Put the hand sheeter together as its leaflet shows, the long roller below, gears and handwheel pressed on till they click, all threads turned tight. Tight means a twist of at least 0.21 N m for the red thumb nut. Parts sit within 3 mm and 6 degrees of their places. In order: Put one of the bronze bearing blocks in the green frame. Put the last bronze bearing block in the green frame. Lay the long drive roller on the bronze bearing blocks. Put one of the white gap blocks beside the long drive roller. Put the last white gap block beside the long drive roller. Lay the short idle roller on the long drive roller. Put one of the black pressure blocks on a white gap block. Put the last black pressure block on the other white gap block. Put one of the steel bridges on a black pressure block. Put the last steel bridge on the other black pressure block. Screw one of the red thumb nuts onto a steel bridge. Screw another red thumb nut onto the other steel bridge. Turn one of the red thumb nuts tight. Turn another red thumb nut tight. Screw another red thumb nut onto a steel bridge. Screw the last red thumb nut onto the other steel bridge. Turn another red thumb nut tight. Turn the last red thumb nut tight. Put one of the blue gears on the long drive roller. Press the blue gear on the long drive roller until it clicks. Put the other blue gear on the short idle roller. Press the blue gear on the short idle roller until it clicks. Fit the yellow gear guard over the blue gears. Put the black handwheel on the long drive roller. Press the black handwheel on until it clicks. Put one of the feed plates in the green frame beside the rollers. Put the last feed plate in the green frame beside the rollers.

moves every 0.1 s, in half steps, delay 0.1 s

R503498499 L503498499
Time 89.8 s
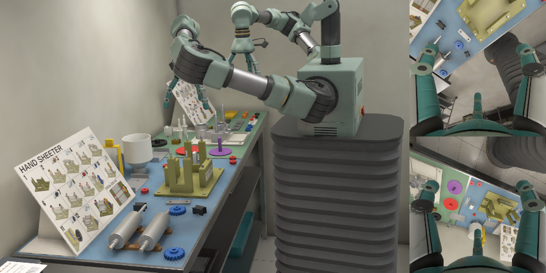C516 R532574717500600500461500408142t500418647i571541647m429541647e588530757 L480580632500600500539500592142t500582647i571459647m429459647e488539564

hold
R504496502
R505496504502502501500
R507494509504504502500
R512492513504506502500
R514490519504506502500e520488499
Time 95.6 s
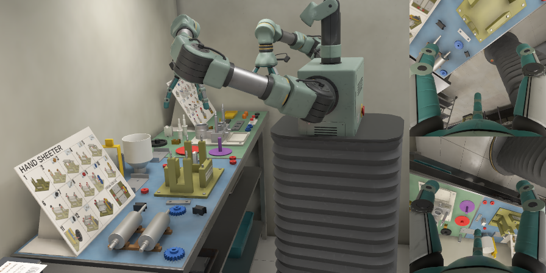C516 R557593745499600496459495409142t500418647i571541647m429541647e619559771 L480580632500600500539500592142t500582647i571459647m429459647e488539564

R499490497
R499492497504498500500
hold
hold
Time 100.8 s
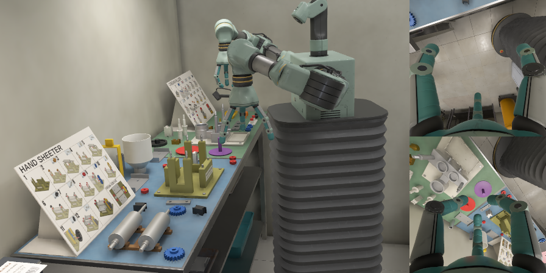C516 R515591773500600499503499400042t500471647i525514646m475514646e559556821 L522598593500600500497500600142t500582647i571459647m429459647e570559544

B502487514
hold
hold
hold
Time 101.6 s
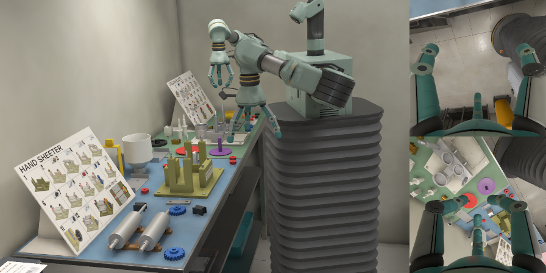C516 R509591774500600500508500400042t500471647i525514646m475514646e550556826 L526598594500600500492500600142t500582647i571459647m429459647e576559549

hold
R502498501
R499508519500502500500
R491520544
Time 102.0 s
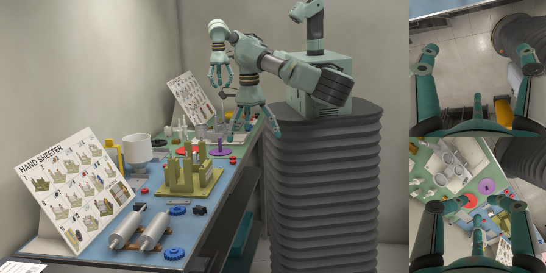C516 R509591774500600500508500400042t500471647i525514646m475514646e550556826 L526598594500600500492500600142t500582647i571459647m429459647e576559549

R483536573500506500500
R479546595500508500500
R476554607500510500500
R476556613500512500500
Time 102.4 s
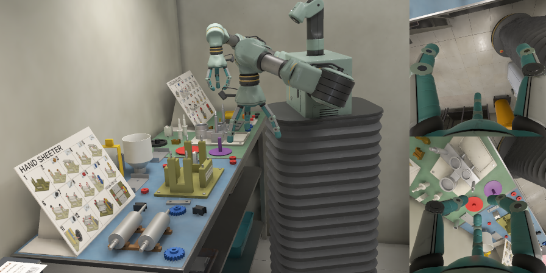C516 R506597786500600500505500400042t500471647i525514646m475514646e556561829 L526598594500600500492500600142t500582647i571459647m429459647e576559549

R474556612502514501500
R473556614502514501500
R473556614502514501500
R473558614501516503500
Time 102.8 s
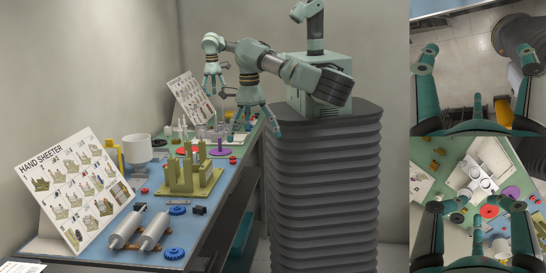C516 R501608807501600499497499400042t500471647i525514646m475514646e563568832 L526598594500600500492500600142t500582647i571459647m429459647e576559549

R474556612501516503500
R474558612502516501500
R473564608502514501500
R475574600502514501500
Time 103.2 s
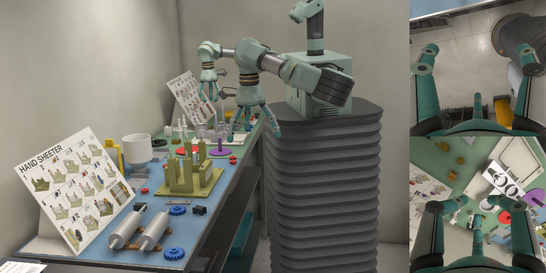C516 R496619828501600499487499401042t500471647i525514646m475514646e565571833 L526598595500600500492500600142t500582647i571459647m429459647e576559549

R478586586501512503500
R482598570501512503500
R487604549501510503500e468518489
R492602529e469520492
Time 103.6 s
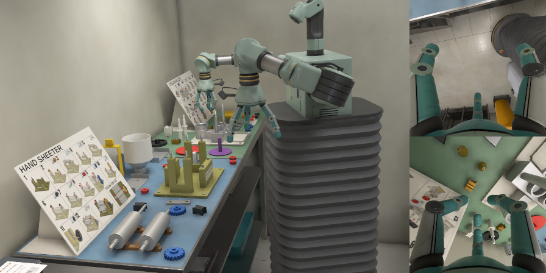C516 R491635845501600499479499402042t500471647i525514646m475514646e560574832 L526598595500600500492500600142t500582647i571459647m429459647e576559549

R495582511e475516492
R499560502501502503500
R499530497
hold
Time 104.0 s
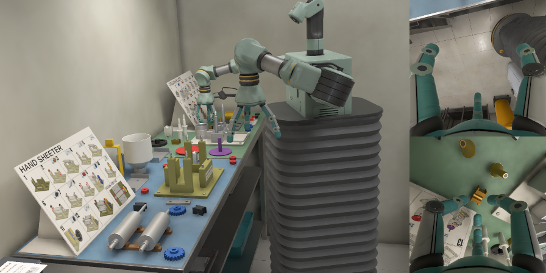C516 R490652850500600499476500403042t500471647i525514646m475514646e556577830 L526598595500600500492500600142t500582647i571459647m429459647e576559549

hold
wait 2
R503498499
Rt500493500i496498500m504498500
hold
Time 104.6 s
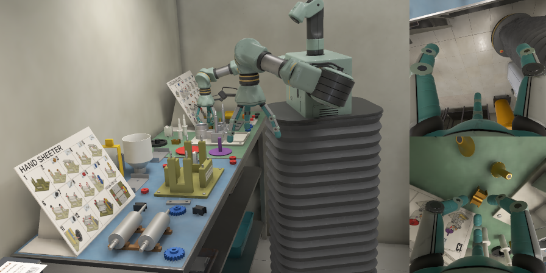C516 R490654850500600500475500403042t500471647i525514646m475514646e556577830 L526598595500600500492500600142t500582647i571459647m429459647e576559549

hold
hold
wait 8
R502496496
hold
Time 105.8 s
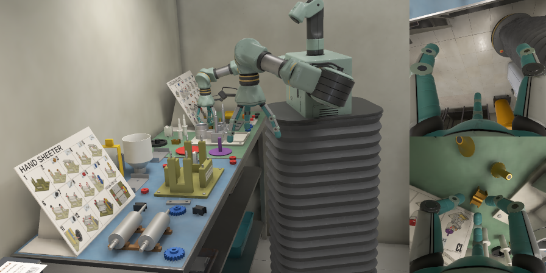C516 R490654850500600500475500403040t500464647i521512646m479512646e556577830 L526598595500600500492500600142t500582647i571459647m429459647e576559549

R501494498
hold
hold
hold
R504506491
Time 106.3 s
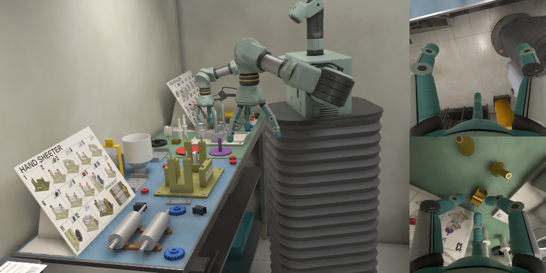C516 R490654849500600500475500403040t500464647i521512646m479512646e556577830 L526598595500600500492500600142t500582647i571459647m429459647e576559549

R504516484503500499500
R504526484
R505528489
R504524495
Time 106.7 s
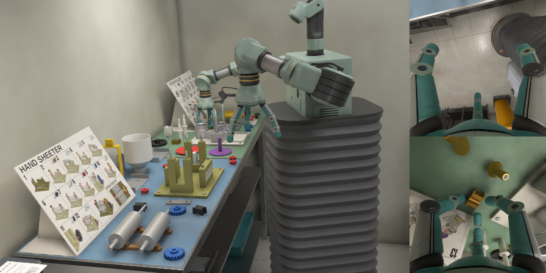C516 R490658847500600501475501403040t500464647i521512646m479512646e556578830 L526598595500600500492500600142t500582647i571459647m429459647e576559549

R503518497
hold
R503502499
hold
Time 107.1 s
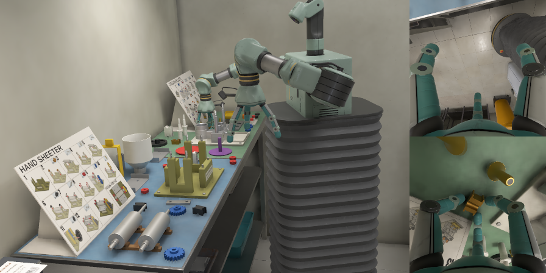C516 R490661847500600501475501403040t500464647i521512646m479512646e555579830 L526598595500600500492500600142t500582647i571459647m429459647e576559549

hold
hold
Rt500513500i491495500m509495500
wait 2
Rt500507499i494496499m506496499
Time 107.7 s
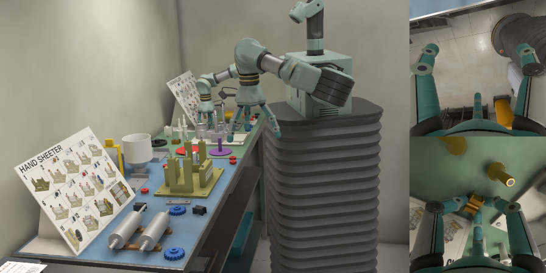C516 R490661847500600501475501403027t500473647i516510647m484510647e555579830 L526598595500600500492500600142t500582647i571459647m429459647e576559549

Rt500511498i492494499m508494499
Rt500514496i491492497m509492497
Rt500517495i491490496m509490496
Rt500519492i492488494m508488494
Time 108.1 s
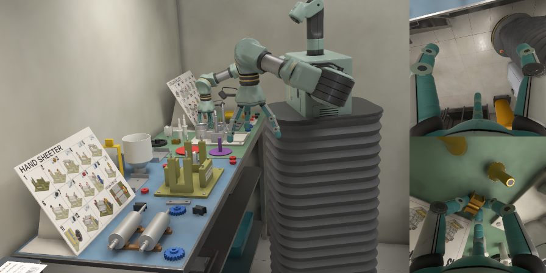C516 R490661847500600501475501403021t500474648i511509648m489509648e555579830 L526598595500600500492500600142t500582647i571459647m429459647e576559549

Rt500521491i493487493m507486493
hold
hold
hold
R501472498
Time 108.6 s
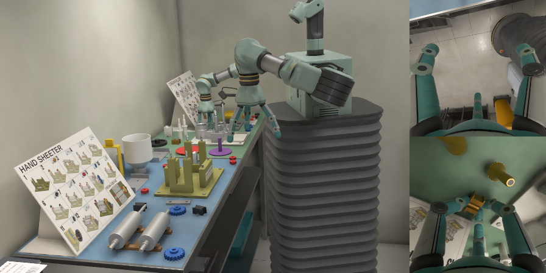C516 R490661847500600501475501403019t500475648i511509647m489509647e555579830 L526598595500600500492500600142t500582647i571459647m429459647e576559549

R500442494500496500500
R500410483500486500500
R501394466500472500500
R498396441500460500500
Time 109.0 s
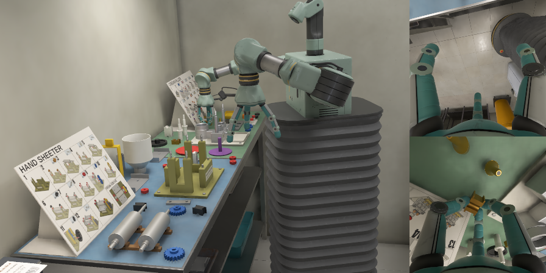C516 R490650845500600501481501402019t500475648i511509647m489509647e557577831 L526598595500600500492500600142t500582647i571459647m429459647e576559549

R496408420500454500500
R494430403498450499500
R494448394498448499500
R493464389498444499500
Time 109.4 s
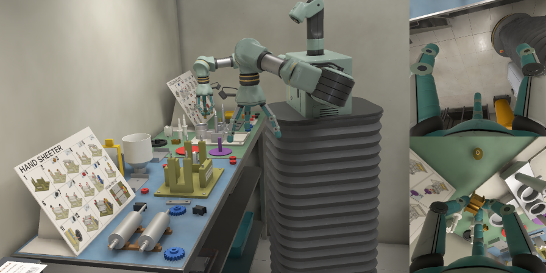C516 R489635831500600500511500401019t500475648i511509647m489509647e560573832 L526598595500600500492500600142t500582647i571459647m429459647e576559549

R493470389500442500500
R494476392500440500500e465482486
R495476394500440500500e461480484
R495476396498440499500e456476480
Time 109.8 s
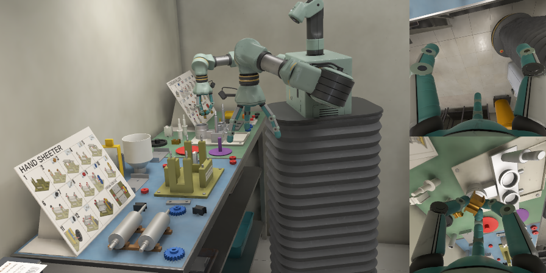C516 R487630810500600501547501412019t500475648i511509647m489509647e556571830 L526598595500600500492500600142t500582647i571459647m429459647e576559549

R495478396498438499500
R494478398498438499500
R496476399498436499500
R495476401499436502500
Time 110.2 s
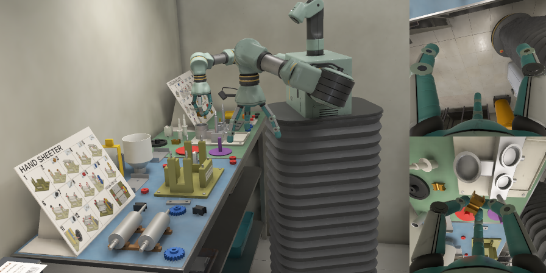C516 R486627791500600500578500437019t500475648i511509647m489509647e548567827 L526598594500600500492500600142t500582647i571459647m429459647e576559549

R497478402499436502500
R494478403499436502500
R494478403498436499500
R494478403498436499500
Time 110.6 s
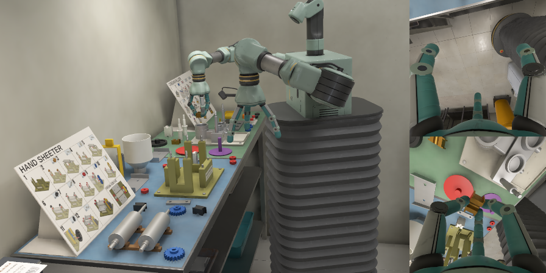C516 R484623773499600500597501474019t500475648i511509647m489509647e539563821 L526598594500600500492500600142t500582647i571459647m429459647e576559549

R495478401500438500500
R495478401499438502500
R495478401499438502500
R495478401499438502500
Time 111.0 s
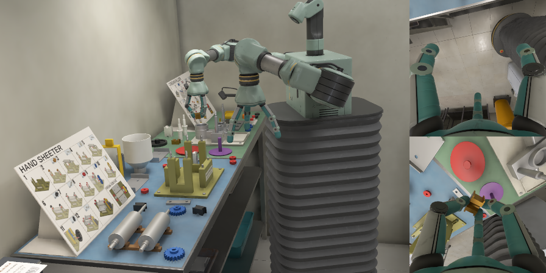C516 R483620754499600500599501514019t500475648i511509647m489509647e528559812 L526598594500600500492500600142t500582647i571459647m429459647e576559549

R495478401500438500500
R494476398500438500500
R495476396498438499500
R495476394497440501500e452472416
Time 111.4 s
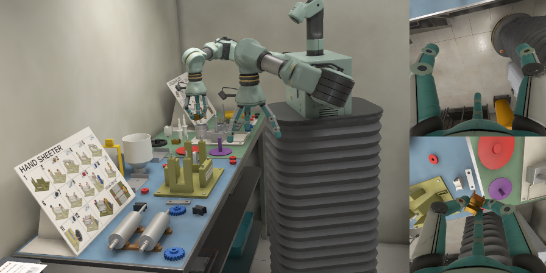C516 R481616735500600500585500552019t500475648i511509647m489509647e517555799 L526598594500600500492500600142t500582647i571459647m429459647e576559549

R495476394499442502500
R494476392499444502500
R494478387499446502500
R493486385499448502500
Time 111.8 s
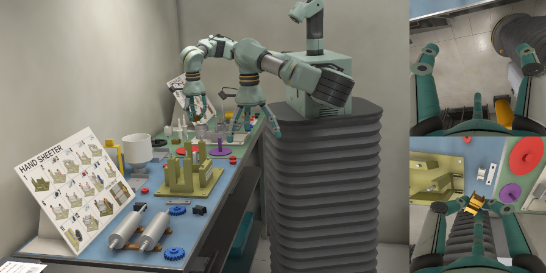C516 R480612715499600500560501580019t500475648i511509647m489509647e509549782 L526598594500600500492500600142t500582647i571459647m429459647e576559549

R493498385499452502500
R494526398499456502500
R496550419497464501500
R499560454498478499500
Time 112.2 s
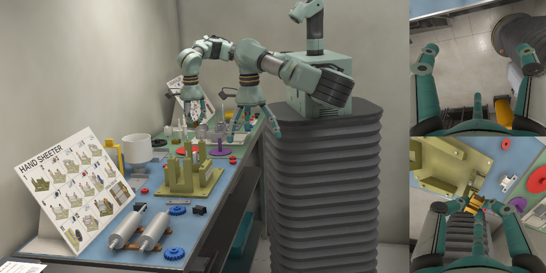C516 R478614694499600500533501595019t500475648i511509647m489509647e502548763 L526599594500600500492500600142t500582647i571459647m429459647e576559549

R501554481
R503534499499498502500
hold
hold
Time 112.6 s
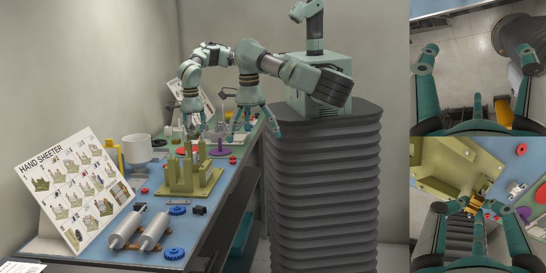C516 R478623690499600499526501597019t500475648i511509647m489509647e500555757 L526598594500600500492500600142t500582647i571459647m429459647e576559549

hold
R502496501
hold
hold
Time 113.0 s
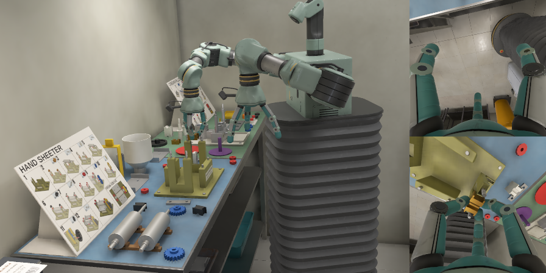C516 R478623689499600499526501597019t500475648i511509647m489509647e500555757 L526598594500600500492500600142t500582647i571459647m429459647e576559549

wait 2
R503496503
R502496505
hold
R502498505
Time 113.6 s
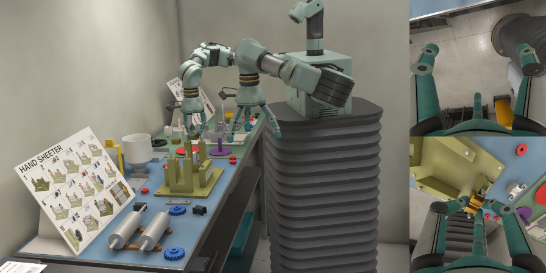C516 R478623690499600499526501596019t500475648i511509647m489509647e500555757 L526598594500600500492500600142t500582647i571459647m429459647e576559549

hold
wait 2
R503496503
R507496505497500501500
R508498507493500501500
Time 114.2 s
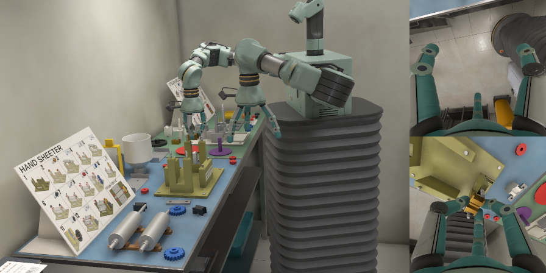C516 R478624690499600499526501596019t500475648i511509647m489509647e500555758 L526598594500600500492500600142t500582647i571459647m429459647e576559549

R508502507
R506506507
R502508505
R503510503
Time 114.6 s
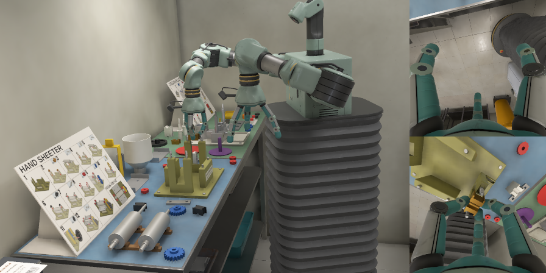C516 R479625691498600496526504596019t500475648i511509647m489509647e500556760 L526598594500600500492500600142t500582647i571459647m429459647e576559549

R502510501
R504508502
R504504502
R503500503
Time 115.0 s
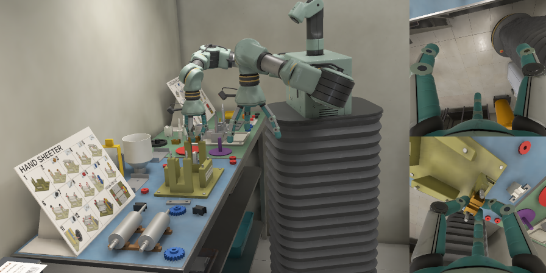C516 R479627691498600496526504596019t500475648i511509647m489509647e499558760 L526599594500600500492500600142t500582647i571459647m429459647e576559549

hold
hold
R501514503
R501530503
R501552503
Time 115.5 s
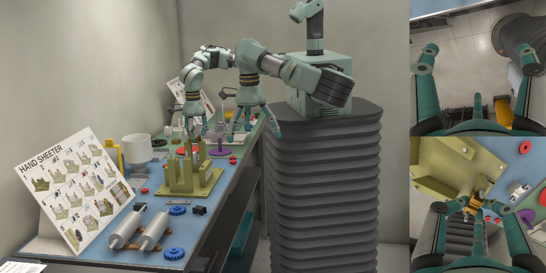C516 R479628691498600496526504596019t500475648i510509647m489509647e499558760 L526598594500600500492500600142t500582647i571459647m429459647e576559549

R499560502
R499562502499498502500
R501556503
R501544503
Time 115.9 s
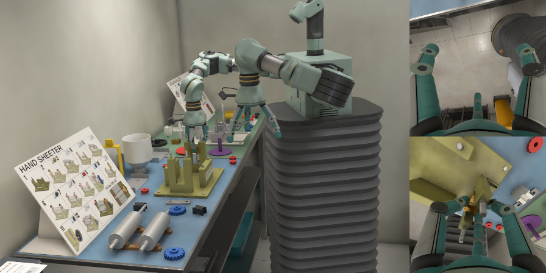C516 R479639691498600496526504597019t500475648i510509647m489509647e498565760 L526598594500600500492500600142t500582647i571459647m429459647e576559549

R501530503
R501516503
hold
hold
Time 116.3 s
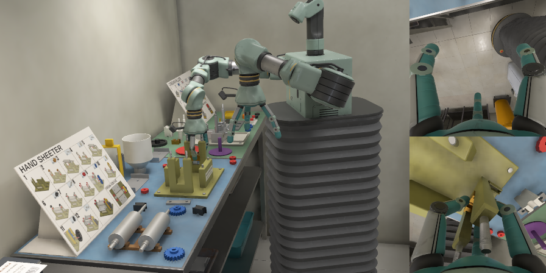C516 R479645691498600496525505597019t500475648i510509647m489508647e498570760 L526598594500600500492500600142t500582647i571459647m429459647e576559549

hold
Rt500488499i509505500m491505500
Rt500484499i508505499m492505499
Rt500485498i508505499m492505499
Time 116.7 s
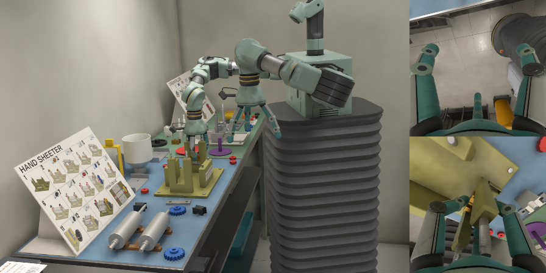C516 R479646691498600496525505597025t500471647i513510646m487510647e498570760 L526598594500600500492500600142t500582647i571459647m429459647e576559549

Rt500488499i508505500m492505500
Rt500499500i504501501m496501501
Rt500504501i502499501
Rt500507500m500498500
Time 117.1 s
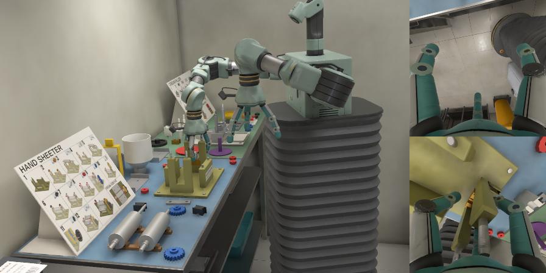C516 R479646691498600496525505597046t500458647i521514647m478514647e498570760 L526598594500600500492500600142t500582647i571459647m429459647e576559549

hold
hold
hold
R501472503
R501442503
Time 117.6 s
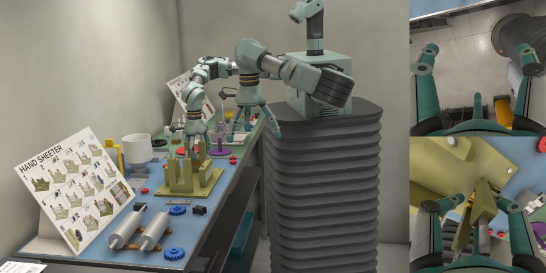C516 R479646691498600496525505597041t500464646i521513647m478513647e498570760 L526598594500600500492500600142t500582647i571459647m429459647e576559549

R501406503
R502384505
R499372519
R494378541501502498500
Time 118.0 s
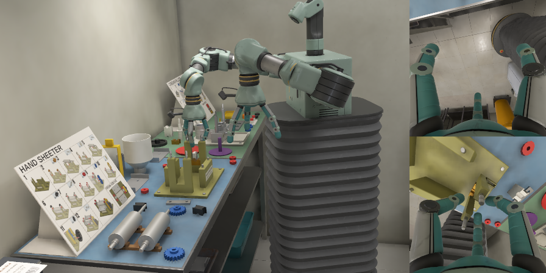C516 R478628691497600496525505597041t500464646i521513647m478513647e499561761 L526598594500600500492500600142t500582647i571459647m429459647e576559549

R484412578
R475452609
R471498629
R471526631501500498500
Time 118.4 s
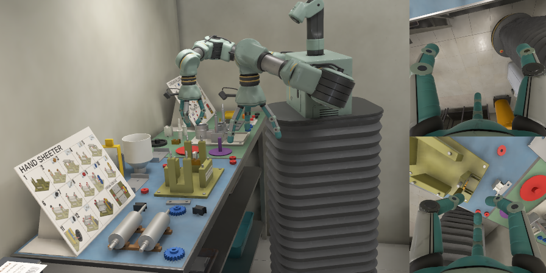C516 R475614706498600496526504596041t500464646i521513647m478512647e504550771 L526598594500600500492500600142t500582647i571459647m429459647e576559549

R471542629503502499500
R470546626
R472546627
R471546629503502499500
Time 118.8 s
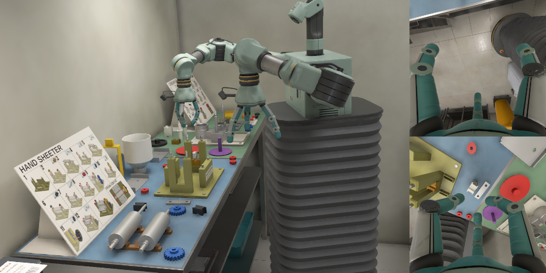C516 R469622730499600497527504596041t500464646i521513647m478512647e510554787 L526598594500600500492500600142t500582647i571459647m429459647e576559549

R471546629
R471546629
R471546629
R471546629502500501500
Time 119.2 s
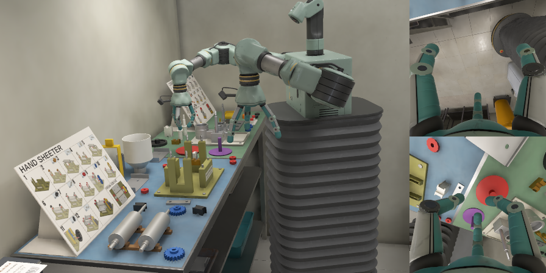C516 R463631754499600497528503596041t500464646i521513647m478512647e516560799 L526598594500600500492500600142t500582647i571459647m429459647e576559549

R472546627503502499500
R470546626
R470546626
R471546624502500501500
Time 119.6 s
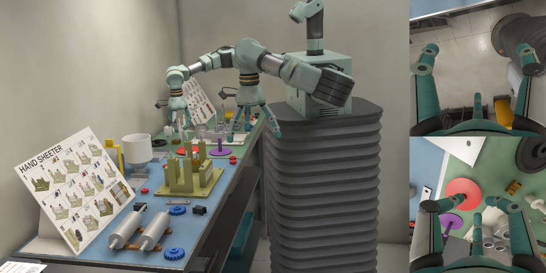C516 R457640777500600498528502596041t500464646i521513647m478512647e521565806 L526598594500600500492500600142t500582647i571459647m429459647e576559549

R476550618
R477552603
R484548576502502501500
R490540546
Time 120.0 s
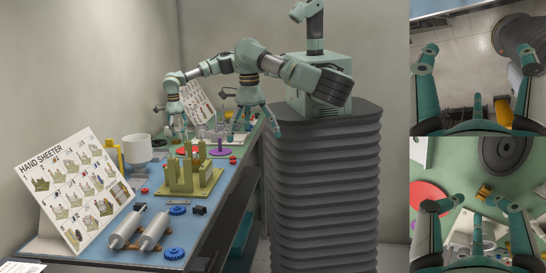C516 R452650798501600499529501596041t500464646i521513647m478512647e521572807 L526598594500600500492500600142t500582647i571459647m429459647e576559549

R496524520
hold
hold
hold
